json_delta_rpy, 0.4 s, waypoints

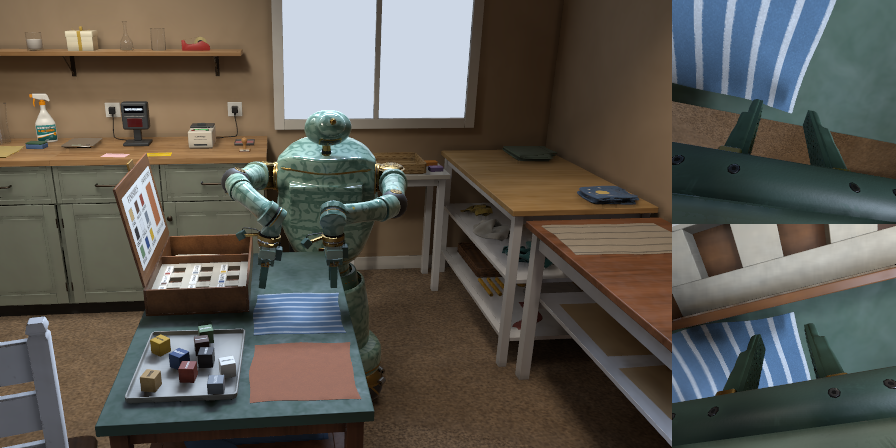R 690 -162 55, 3 -16 -99, -99 -14 -1, 44. L 667 51 53, -1 0 -100, -99 -14 1, 45. Base. Camera 2358 132 834, -94 -4 -33, -5 100 1

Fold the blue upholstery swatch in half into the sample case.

{"right": {"position": {"x": 3.0, "y": 1.5, "z": -40.8}, "rotation": {"roll": 0.0, "pitch": -0.1, "yaw": -0.4}}, "left": {"position": {"x": 1.2, "y": 1.0, "z": -39.4}, "rotation": {"roll": -0.1, "pitch": -0.4, "yaw": 0.0}}, "base": {"forward": 0.0, "left": 0.1, "turn_left": 0.0}}
